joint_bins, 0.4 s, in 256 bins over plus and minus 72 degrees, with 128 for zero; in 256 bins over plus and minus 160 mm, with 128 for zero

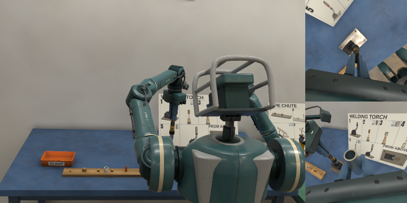R joints 71 21 -29 108 -130 96 22, 546 -82 296, 71 44 -54, 53 -85 1, 25. L joints 119 11 -107 53 -61 99 -19, 557 91 232, 0 0 -100, -86 -52 0, 8. Torso joints 264. Base. Camera -1068 371 766, 96 -11 -27, -10 -99 5

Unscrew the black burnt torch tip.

128 128 128 128 128 128 128 0 133 127 117 129 137 123 211 1 128 128 128 128
